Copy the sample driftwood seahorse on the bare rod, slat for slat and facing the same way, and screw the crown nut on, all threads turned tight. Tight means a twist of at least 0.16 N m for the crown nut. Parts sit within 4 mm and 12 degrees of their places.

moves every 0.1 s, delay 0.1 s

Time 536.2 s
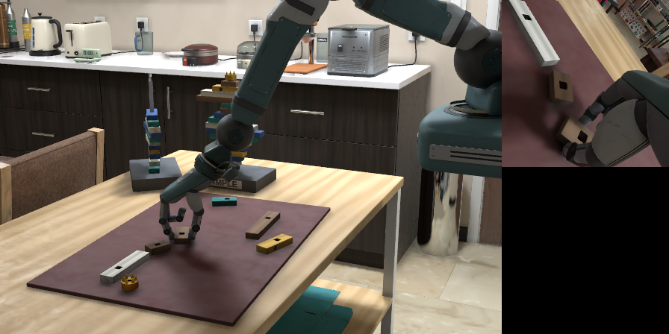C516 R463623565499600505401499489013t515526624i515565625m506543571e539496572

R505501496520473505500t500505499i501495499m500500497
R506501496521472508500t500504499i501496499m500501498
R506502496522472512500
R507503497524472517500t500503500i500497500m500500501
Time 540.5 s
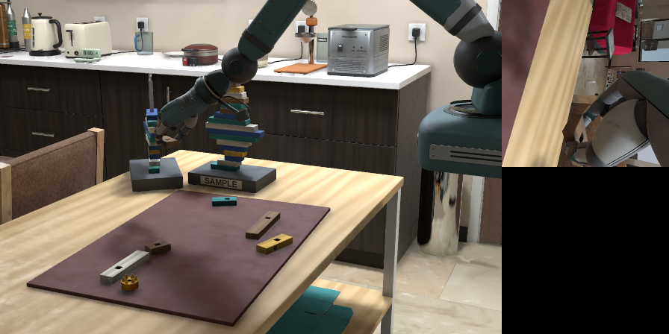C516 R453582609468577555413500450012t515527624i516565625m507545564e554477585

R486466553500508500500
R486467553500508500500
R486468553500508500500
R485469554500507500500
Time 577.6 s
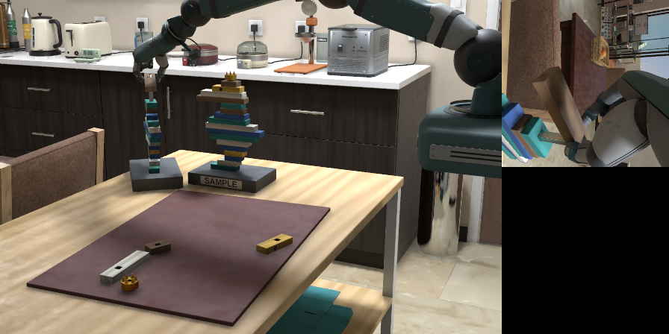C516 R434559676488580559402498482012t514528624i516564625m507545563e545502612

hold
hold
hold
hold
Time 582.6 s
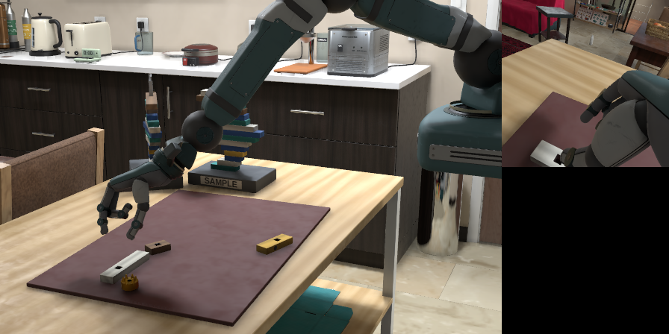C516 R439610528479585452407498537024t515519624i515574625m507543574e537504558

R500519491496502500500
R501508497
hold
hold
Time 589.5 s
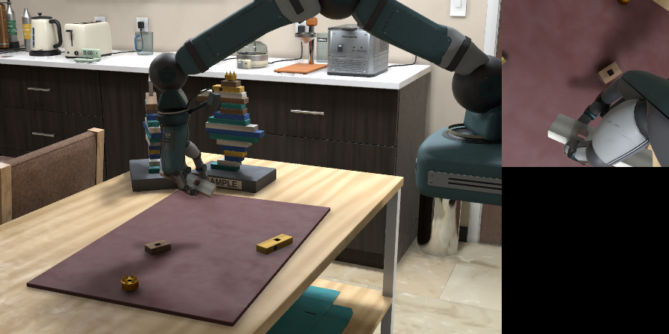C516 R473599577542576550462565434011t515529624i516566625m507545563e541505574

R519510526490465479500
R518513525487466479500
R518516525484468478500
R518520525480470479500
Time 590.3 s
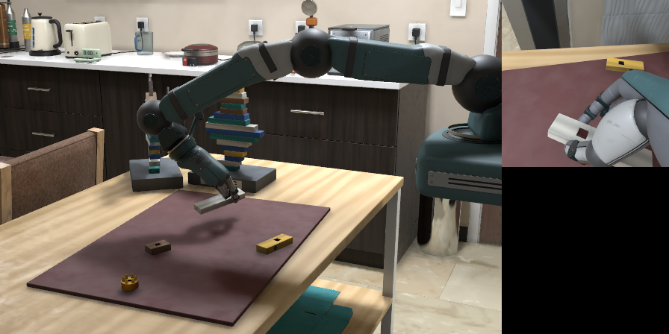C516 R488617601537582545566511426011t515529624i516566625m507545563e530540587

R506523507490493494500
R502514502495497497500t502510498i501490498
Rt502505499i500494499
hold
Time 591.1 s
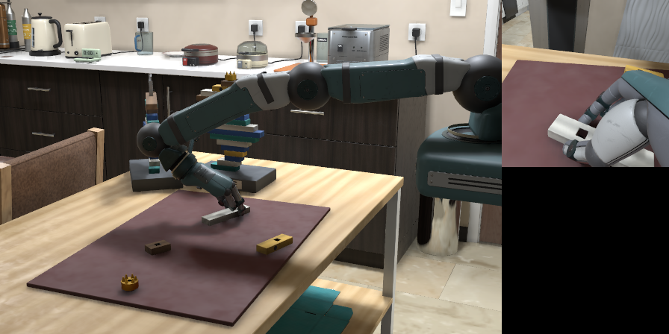C516 R489623603539583539571499430013t516528624i515567626m507545563e530551588

Rt500497500i501503500
Rt500495500i500505500
Rt500493500i500506500m500499505
Rt499495500i500504500m500498507
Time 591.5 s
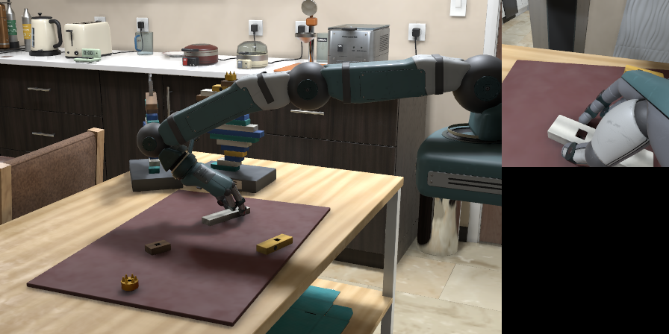C516 R489623603539583539571500430020t516523625i515572626m507544563e530551588

Rm500498508
Rm500500506
Rm499501505
hold
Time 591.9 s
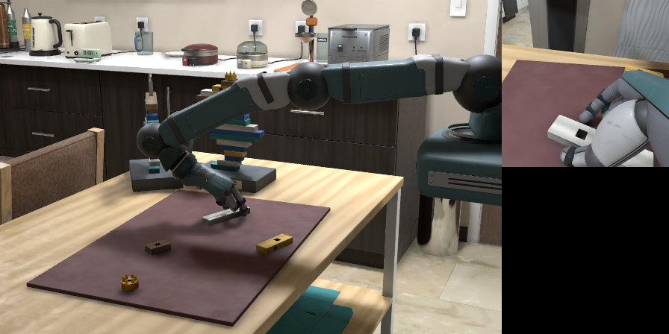C516 R489623603539583539571500430023t516520625i515574626m507543572e530551588

R501499500
R500497500501501501500
R500488499507505504500
R500480498513511507500
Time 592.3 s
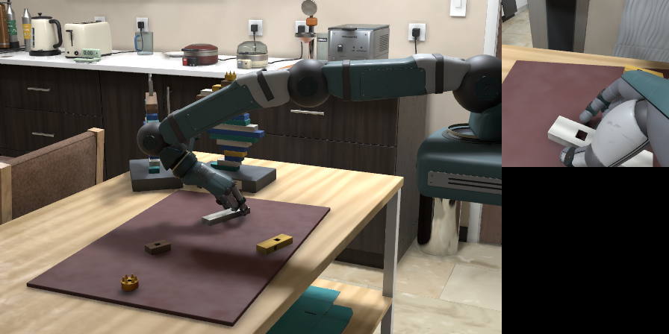C516 R489621603538582541569504428024t516520625i516574626m506543574e530546588

R500480498520519512500
R499485498525527515500
R498490499525531517500
R498493500522533518500
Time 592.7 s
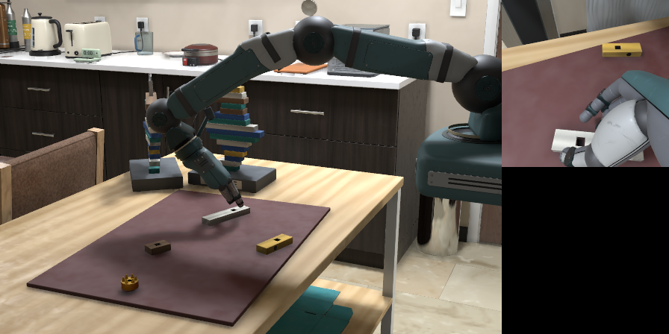C516 R489614601540574554534543416024t516520625i516574626m506543574e533524586

R498495502519534518500
R498496503517535518500
R498497503514537518500
R499497502512538519500
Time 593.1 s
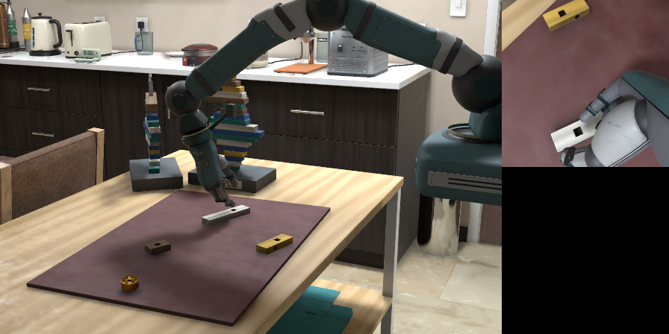C516 R488612601549572549475566429024t516520625i516574626m506543574e540508587

R499498503509538519500
R499498503506538519500
R499498503504538519500
R500499502502539520500
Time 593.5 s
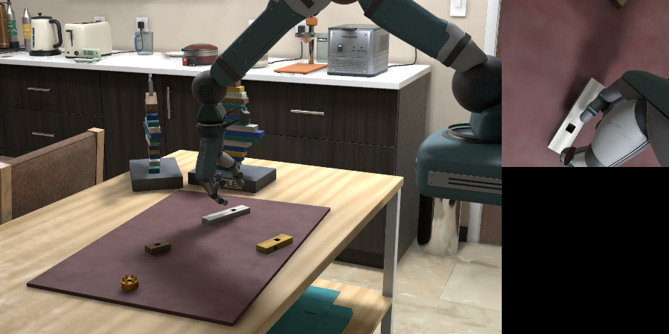C516 R488612601551581531430559460024t516520625i516574626m506543574e546498588

R501500502499539521500
R502500502497538521500
R502500502494537522500
R502501502492536523500
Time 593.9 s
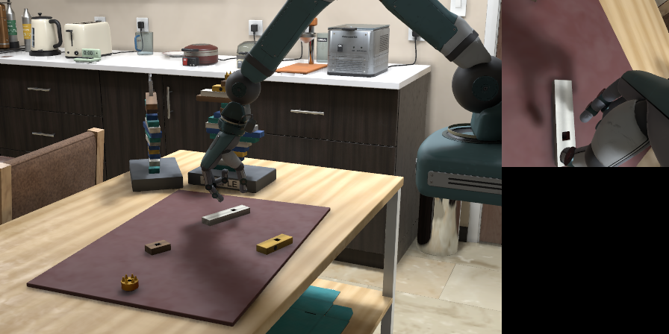C516 R488613601529596499405529515024t516520625i516574626m506543574e557487589

R503502502490535523500
R504504501487534524500
R505506501485532525500
R505507501484528524500
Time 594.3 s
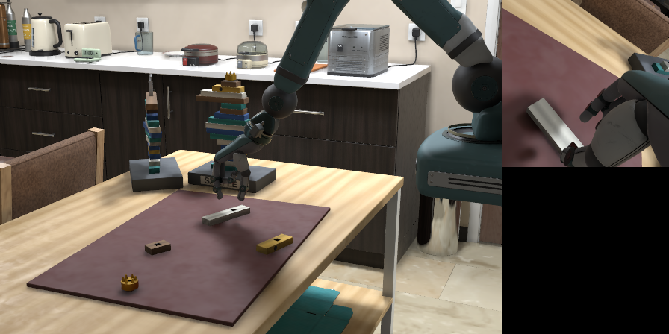C516 R488614601492597478416506554024t515520625i516574626m506543574e560485589

R503504501489517515500
R500502501496506505500
hold
hold
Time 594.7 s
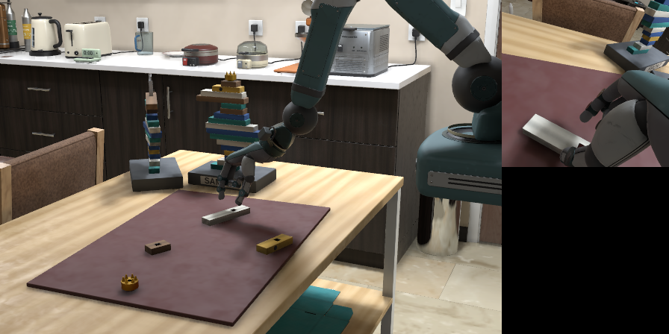C516 R488615601470590470429500570024t515520625i516574626m506543574e558487591

hold
hold
hold
R499500501
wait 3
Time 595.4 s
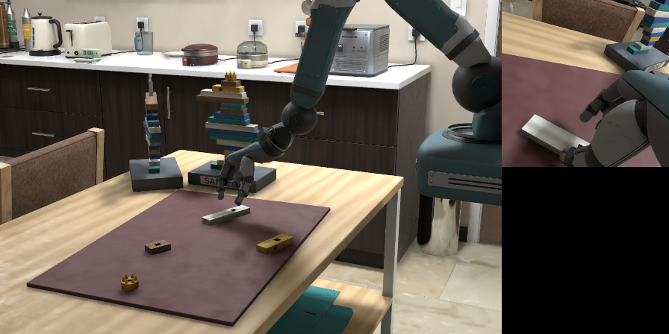C516 R487615601470590470429500570024t515520625i516574626m506543574e557487591

R500505500498502502500
R501510501497504504500
R501513501498503503500
R501514500
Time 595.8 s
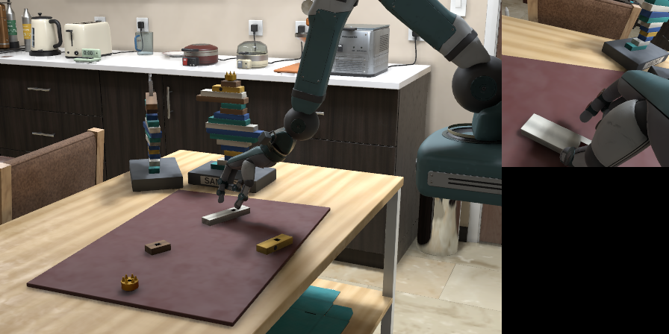C516 R487619601466589469431499573024t515520625i516574626m506543574e554490592

R500513500
R500511500
hold
hold
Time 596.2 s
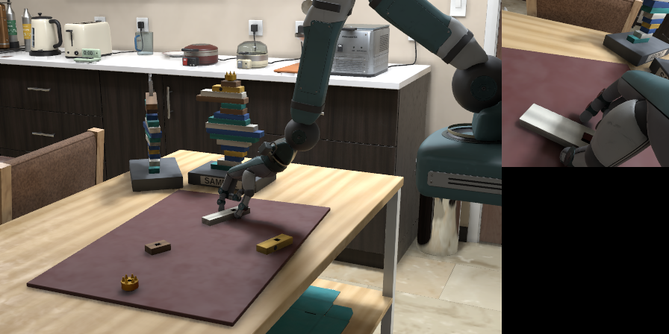C516 R488623601466588468431499573024t515520625i516574626m506543574e552493593

R500500500
hold
Rt500505500i500494500
hold
Rt500505500i500494500
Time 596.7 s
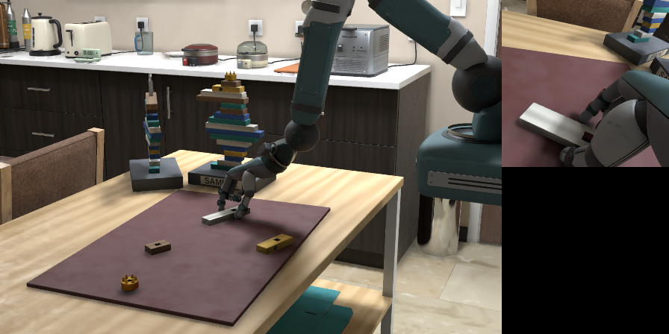C516 R487623601466588468431499573022t516521625i516573626m506543574e551494593

Ri500497499
Rt500508498i500491498m500500498
Rt500502499i500497499m501500500
Rt500506499i500494499m500500499
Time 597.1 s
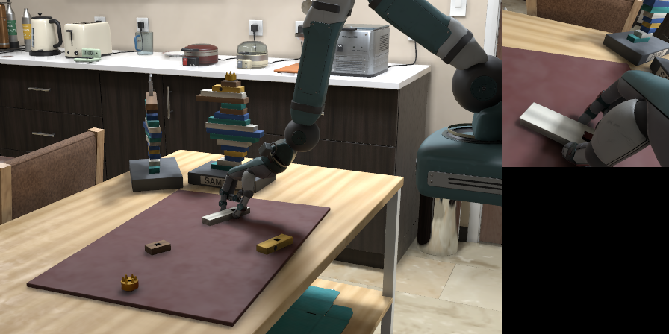C516 R487623601466588468431499573014t516526624i516567625m506543573e551494593

Rt500509498i501490498m500500497
R500500500501498499500t500510498
R498499499509488492500m500500497
R496498498517477485500t501508498i501492498m500500497
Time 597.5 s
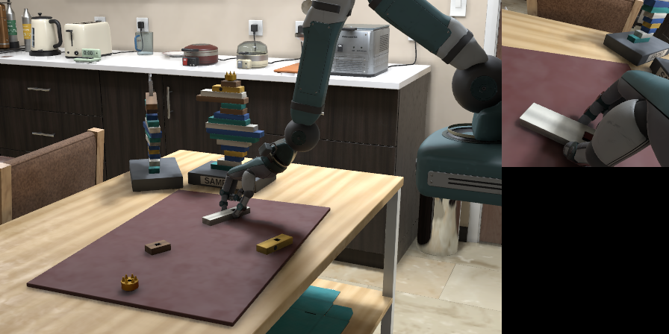C516 R487623601466589469431499572012t515527624i515565625m506543570e551494593

R496498498520471485500t501506499i501494499m500500497
R497499497521470488500t500504499i500496499m500500497
R498499496521470491500t500503499i500497499m500501498
R498499495521469494500t499502499
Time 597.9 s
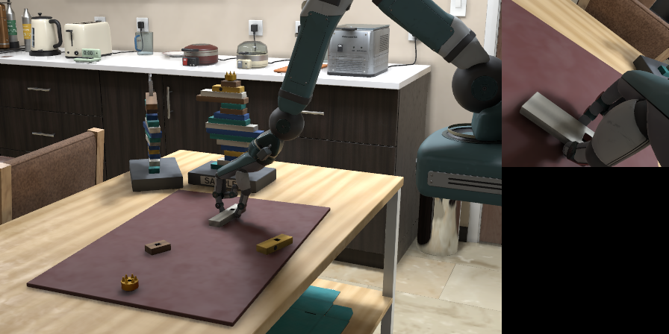C516 R487623601494599489408499539012t516527624i515566625m506543567e553491591

R499500495521469496500t500502500i501498500m500500501
R501501496522470499500t500504499i501496499m500500502
R502501496524469502500t501506499i501494499m500500501
R503502495526469505500t500506499m500500499
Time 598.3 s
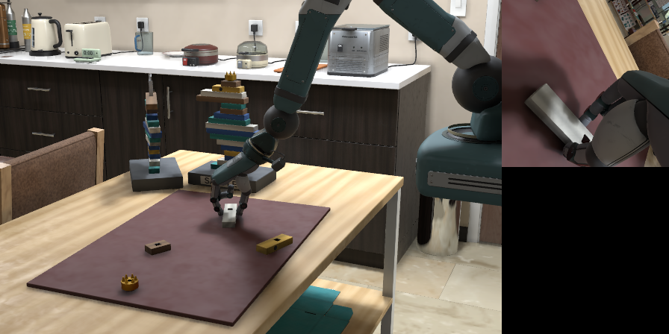C516 R487623601496597525401499488013t515526624i516566625m506544567e553491587

R504503496530469511500i500495499
R505504496532471514500t500505499
R504503497521483510500t500504499i500496499
Rt500503499i500497499m500500501
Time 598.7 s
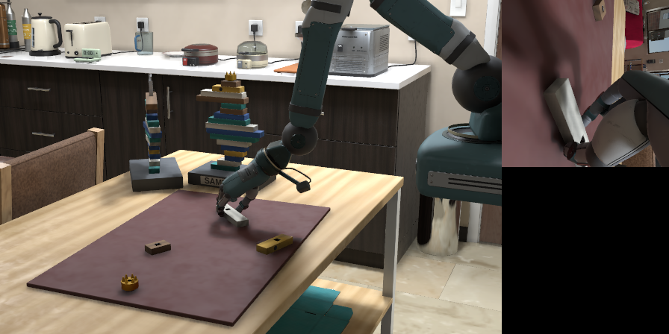C516 R488623600465576555415500447013t515527624i515566625m506544566e548496586

R500500500501499501500t500502500
Ri500498500m500500502
Rt501504499i501496499
R500498501t501507499i501494499
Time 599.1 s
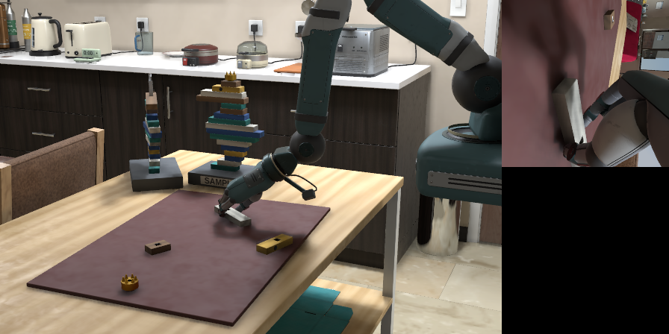C516 R488623600462573557416500445014t515526624i515566625m506544567e548496586

R498489503500501500500t501513497i502487497
R495478507t502520494i503481493m500501498
R491469514500503499500t501520494i503480493m500500497
R486463521500504499500t502521494i503480493m500500497
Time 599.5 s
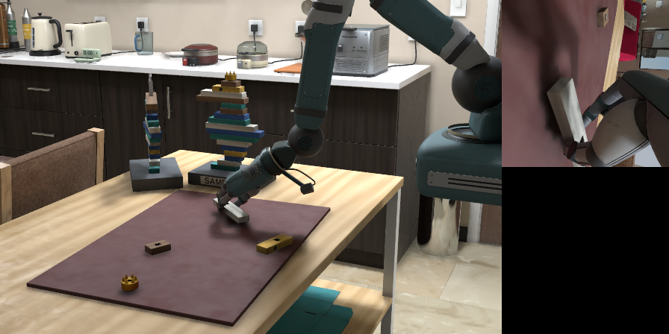C516 R486617602463573557416500446012t515527624i516565625m506544567e554490586

R481459527500505500500m500500497
R477457532500506500500m500501498
R476457535500506500500
R476458537500506500500
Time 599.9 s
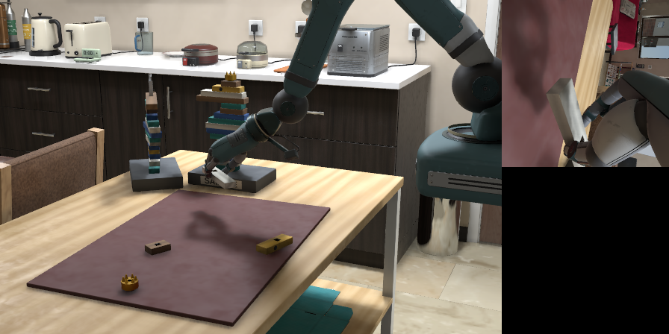C516 R477599614468574560412500453012t515527624i516564625m506545563e564482589

R475459537500506500500
R474459538500505500500
R474460539500505500500
R474461539500505501500
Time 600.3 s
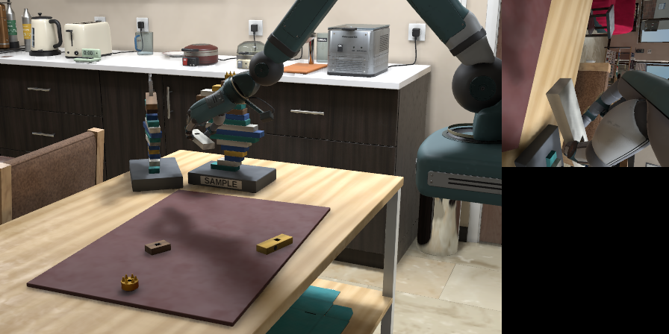C516 R467583628473574562409500459012t515527624i516564625m506545563e567480591

R473463540500505501500
R473464540501504500500
R473464540501504500500
R473466541500504501500
